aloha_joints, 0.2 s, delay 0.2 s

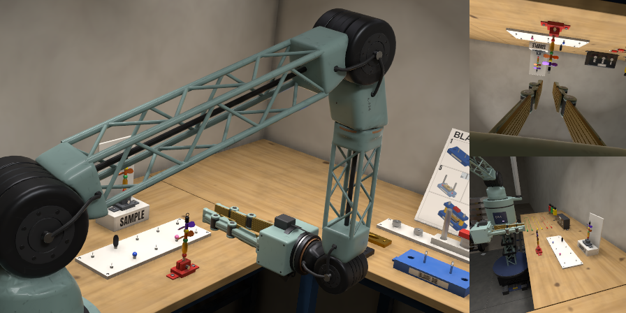R joints 13 67 110 77 90 3, 692 188 188, 0 100 -1, -100 0 0, 30. Torso joints 241. Base. Camera -582 -853 940, 74 58 -34, 64 -76 9
[0.222, 1.173, 1.928, 1.345, 1.570, 0.045, 0.17, 0.241, 0.000, 0.000, 0.000]

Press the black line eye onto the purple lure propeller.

done
